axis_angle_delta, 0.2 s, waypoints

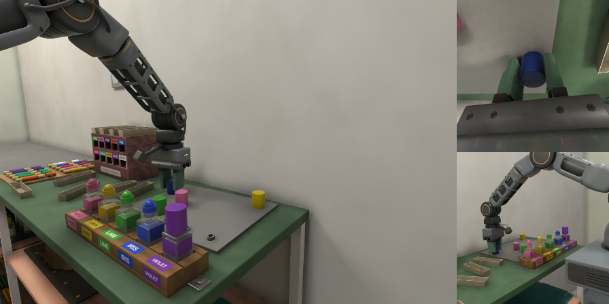R 594 144 35, 0 1 -100, -25 97 1, 30. Base. Camera 143 -418 250, 77 61 -18, 62 -78 -1

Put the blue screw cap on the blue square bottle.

position: -3.8 -3.7 4.5; rotation: 0.00 -0.01 1.00 24.8; gripper: 2.6
base: 0.0 0.0 0.0
